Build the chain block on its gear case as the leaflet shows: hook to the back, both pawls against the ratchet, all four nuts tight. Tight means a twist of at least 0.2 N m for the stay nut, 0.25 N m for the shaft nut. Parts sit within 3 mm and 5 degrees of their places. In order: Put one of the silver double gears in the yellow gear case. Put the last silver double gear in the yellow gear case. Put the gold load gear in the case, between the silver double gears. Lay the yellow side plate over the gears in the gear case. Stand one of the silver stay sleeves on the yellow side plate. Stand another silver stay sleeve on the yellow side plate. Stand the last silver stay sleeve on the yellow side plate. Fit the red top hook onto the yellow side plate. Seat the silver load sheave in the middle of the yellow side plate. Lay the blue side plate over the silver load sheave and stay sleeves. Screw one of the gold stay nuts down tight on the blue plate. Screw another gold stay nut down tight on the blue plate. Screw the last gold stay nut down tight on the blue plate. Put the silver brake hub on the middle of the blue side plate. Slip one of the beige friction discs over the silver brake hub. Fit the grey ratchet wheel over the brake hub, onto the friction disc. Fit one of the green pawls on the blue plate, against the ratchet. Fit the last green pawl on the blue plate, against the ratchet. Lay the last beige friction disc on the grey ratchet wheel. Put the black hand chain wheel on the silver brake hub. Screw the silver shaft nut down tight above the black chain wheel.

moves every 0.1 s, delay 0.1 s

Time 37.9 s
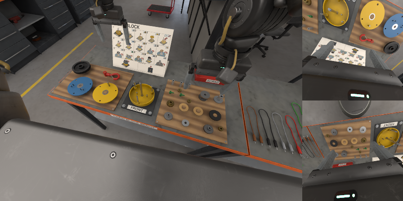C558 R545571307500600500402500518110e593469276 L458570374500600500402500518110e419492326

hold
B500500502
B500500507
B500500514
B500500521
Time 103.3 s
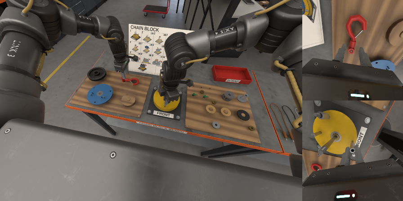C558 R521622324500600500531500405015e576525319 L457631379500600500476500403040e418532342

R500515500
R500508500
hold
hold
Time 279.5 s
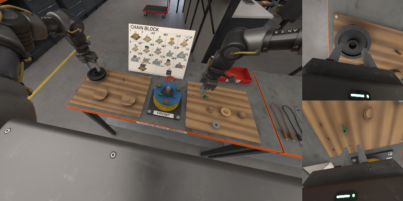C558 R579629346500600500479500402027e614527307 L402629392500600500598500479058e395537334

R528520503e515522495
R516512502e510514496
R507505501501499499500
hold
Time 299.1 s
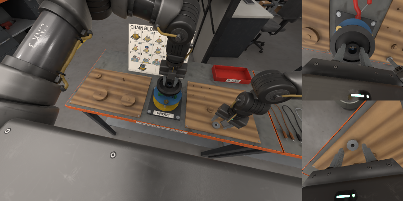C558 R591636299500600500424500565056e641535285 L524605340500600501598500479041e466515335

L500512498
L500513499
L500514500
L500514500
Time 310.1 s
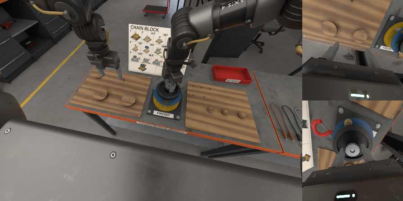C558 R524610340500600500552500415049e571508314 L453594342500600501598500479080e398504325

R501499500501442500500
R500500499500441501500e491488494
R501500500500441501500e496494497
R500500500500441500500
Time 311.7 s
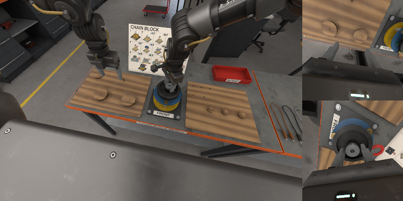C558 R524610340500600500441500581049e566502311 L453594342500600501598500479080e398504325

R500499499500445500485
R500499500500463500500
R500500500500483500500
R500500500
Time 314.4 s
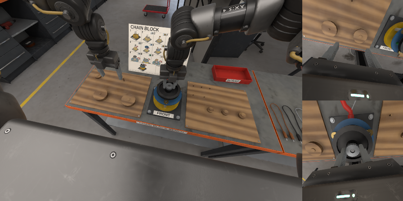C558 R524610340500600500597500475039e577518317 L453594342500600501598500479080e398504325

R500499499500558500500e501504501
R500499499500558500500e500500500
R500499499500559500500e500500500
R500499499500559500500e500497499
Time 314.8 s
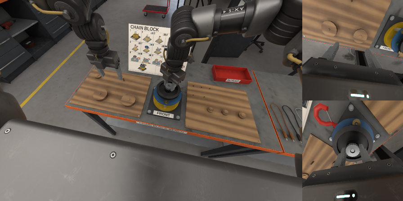C558 R524610340500600500550500413039e577519317 L453594342500600501598500479080e398504325

R500499499500559500500
R499499499500558500500e500499500
R499499500500558500500e500499500
R499499500500559500500e500499500
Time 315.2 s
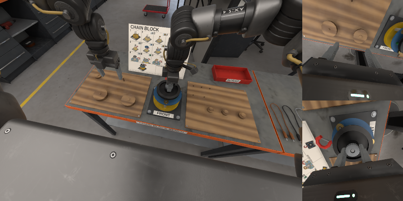C558 R524610340500600500472500404039e577519317 L453594342500600501598500479080e398504325

R499499500500559500500e500498499
R500499500500559500500
R500499500500555500510e503505501
R500499500500536500500
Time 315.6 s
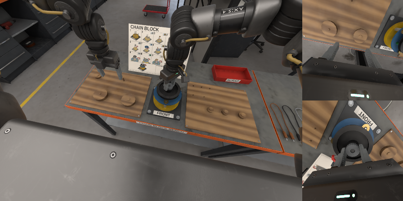C558 R524610340500600500412500452040e577520317 L453594342500600501598500479080e398504325

R500499500500516500500
hold
R500500500500499500500
R500500500500492500500
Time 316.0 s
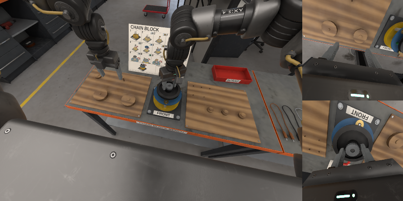C558 R524610340500600500406500465049e577521318 L453594342500600501598500479080e398504325

R500501500500482500500
R500501499500466500500
R500500499500451500500e497489497
R500500500500443500500
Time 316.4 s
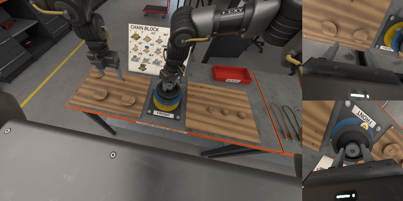C558 R524610340500600500429500429049e577519317 L453594342500600501598500479080e398504325

R500500500500442500500
R500500500500442500500e495487496
R500500499500442500500
R500499500500442500500
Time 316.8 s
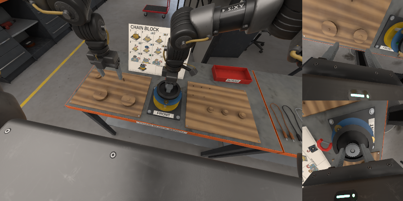C558 R524610340500600500502500400049e574514316 L453594342500600501598500479080e398504325

R500499500500442500500e494488496
R500499500500441501500
R500500499500442500500e493487495
R500500500500442500500
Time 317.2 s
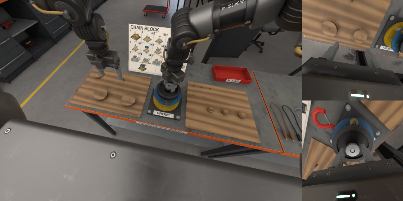C558 R524610340500600500566500425049e573510315 L453594342500600501598500479080e398504325

R500500500500441500500
R500500500500441501500e492487494
R500500500500442500500
R501499500500441500500e494491496
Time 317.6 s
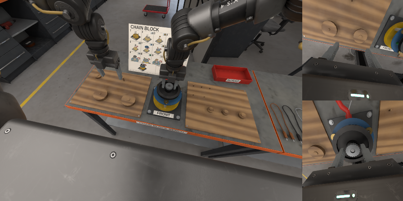C558 R524610340500600500600500495049e569506313 L453594342500600501598500479080e398504325

R501499499500441500500
R500500500500442501500e502500500
R500500500500442500500e501501501
R500500500500441500500e502502501
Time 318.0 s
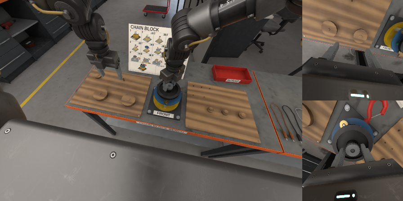C558 R524610340500600500565500576049e568503312 L453594342500600501598500479080e398504325

R500500500500442500500
R500500500500442500500e501501500
R500499500500442500500
R500500500500441501500e503502501
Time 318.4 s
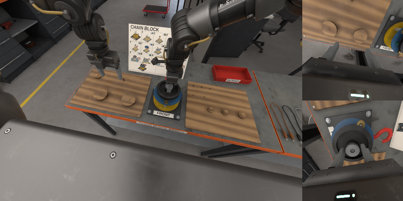C558 R524610340500600500501500600049e567503311 L453594342500600501598500479080e398504325

R501500500500441500500e501500500
R500500500500442500500
R500500500500442500500
R499500499500442500500
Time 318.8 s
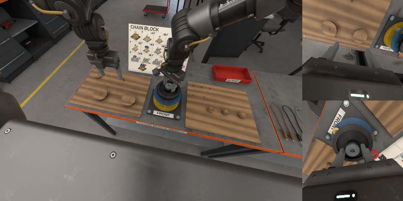C558 R524610340500600500422500562049e566502311 L453594342500600501598500479080e398504325

R500500499500445500485
R500499500500462500500
R501500500500482500500
hold
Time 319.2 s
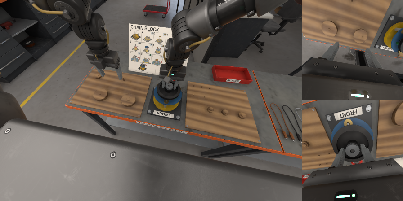C558 R524610340500600500401500515041e564500309 L453594342500600501598500479080e398504325

R500500500
hold
R500500500500500500494
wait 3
R500500500500523500500
R500500500500546500500
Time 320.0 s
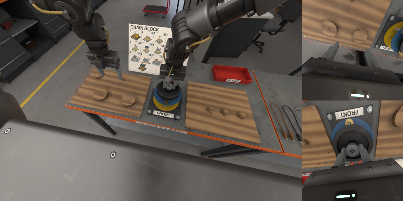C558 R524610340500600500401500515039e564500310 L453594342500600501598500479080e398504325

R500500500500559500500
R500500500500560500500e511510505
R500500500500560500500
R500500500500561500500
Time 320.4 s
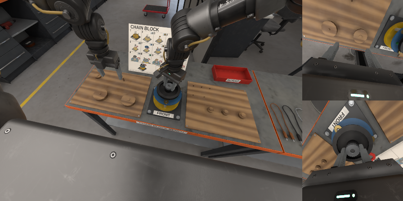C558 R524610340500600500433500574039e567503311 L453594342500600501598500479080e398504325

R500500500500560500500
R500500500500560500500e509510505
R500500500500560500500
R500500500500560500500
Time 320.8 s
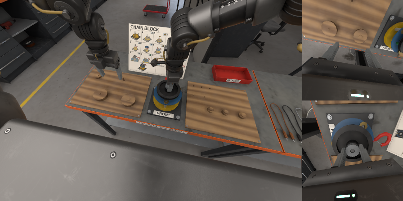C558 R524611340500600500519500598039e571509314 L453594342500600501598500479080e398504325

R500499500500561500500
R500499500500560500500
R500499499500560500500e507510503
R500499499500560500500
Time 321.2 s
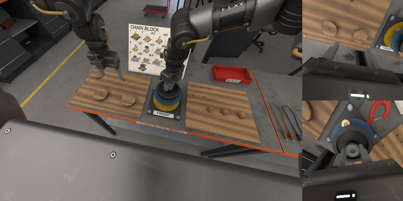C558 R524611340500600500585500552039e575514316 L453594342500600501598500479080e398504325

R500499499500561500500
R500499499500561500500
R500499499500560500500
R500499499500560500500e501504501
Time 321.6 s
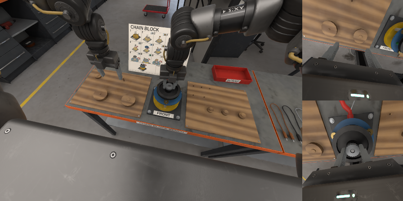C558 R524611340500600500596500472039e577519317 L453594342500600501598500479080e398504325

R500499499500560500500e499497499
R500499499500560500500
R500499500500560500500e500500500
R500499500500561500500
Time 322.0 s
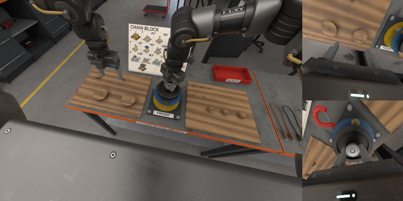C558 R524610340500600500545500411039e577520317 L453594342500600501598500479080e398504325

R500499500500560500500e499499500
R500499500500561500500e499497499
R500499500500560500500e499497499
R500499500500561500500e500497499
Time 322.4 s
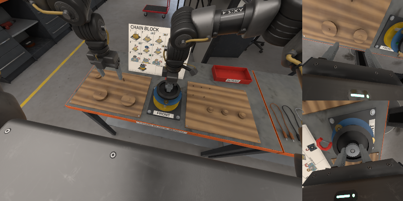C558 R524611340500600500465500406039e577519317 L453594342500600501598500479080e398504325

R500499500500561500500
R500499500500556500510
R500499500500538500500
hold
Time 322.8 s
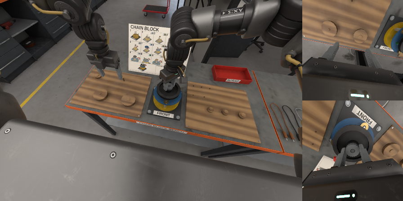C558 R524610340500600500409500459046e578521318 L453594342500600501598500479080e398504325

R500500499
R500500499500499500500e500497499
R500501499500492500500e499496499
R500501500500482500500
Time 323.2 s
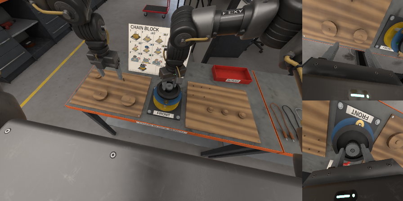C558 R524610340500600500406500465049e578521318 L453594342500600501598500479080e398504325

R500501500500466500500
R500500500500452500500
R500500500500444500500e495488497
R500500500500442500500
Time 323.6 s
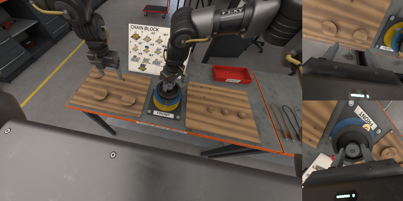C558 R524611340500600500436500423049e576518317 L453594342500600501598500479080e398504325

R500499499500441500500
R500499499500442500500e494487496
R500500500500441500500
R500500500500442500500
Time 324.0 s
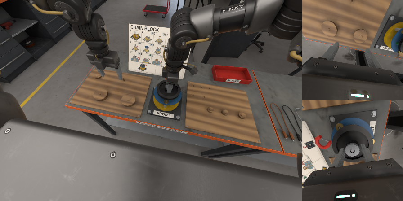C558 R524611340500600500502500400049e575514316 L453594342500600501598500479080e398504325

R500500500500442500500e493487495
R500499500500442500500
R500499500500441500500
R500499500500442500500e492487495
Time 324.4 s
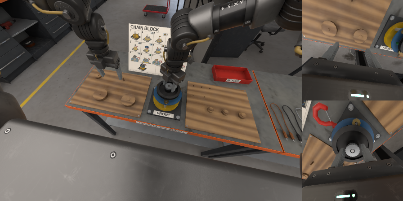C558 R524611340500600500573500432049e572509314 L453594342500600501598500479080e398504325

R500500500500441500500
R500500499500441500500
R500500499500442501500
R500500500500442501500e498495498
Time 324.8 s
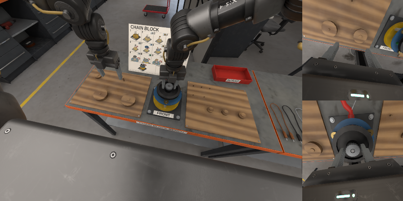C558 R524611340500600500600500505049e568505312 L453594342500600501598500479080e398504325

R501500500500442500500e500500500
R501500500500442500500
R500500500500441500500e501501500
R500499500500441500500
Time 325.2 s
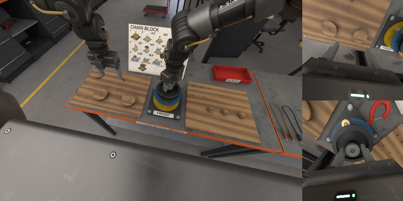C558 R524611340500600500558500582049e567503311 L453594342500600501598500479080e398504325

R500500500500442500500e502502501
R500499500500441500500
R500500500500442500500e502502501
R500500500500441500500
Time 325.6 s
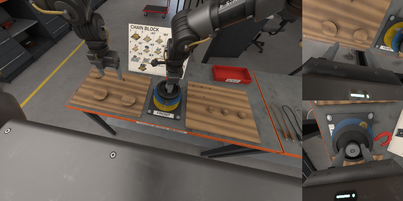C558 R524611340500600500481500598049e567503311 L453594342500600501598500479080e398504325

R500500500500442500500
R500500500500442500500
R500500499500442500500
R500500499500445500485
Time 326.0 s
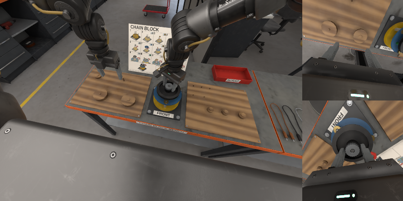C558 R524611340500600500422500562049e565502310 L453594342500600501598500479080e398504325

R500499500500463500500
R500500500500483500500
hold
R500499501500499500500
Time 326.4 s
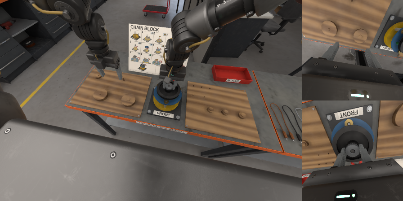C558 R524611340500600500401500514040e562499309 L453594342500600501598500479080e398504325

R500499501500500500494
hold
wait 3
R500499500500523500500
R500499500500546500500
